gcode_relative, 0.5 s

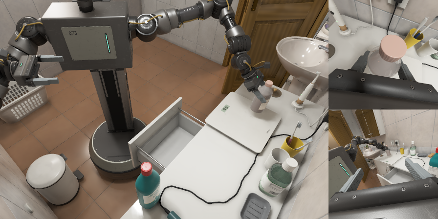R 394 -64 1245, -9 99 -7, 99 9 -5, 110. L 347 814 1009, 48 61 -63, 79 -62 0, 67. Camera 1027 257 1700, -67 7 -74, 9 100 1

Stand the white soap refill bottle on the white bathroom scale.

T2 G91 G1 X-10.8 Y8.1 Z-32.1 A0.0 B-0.1 C1.2 S57.4
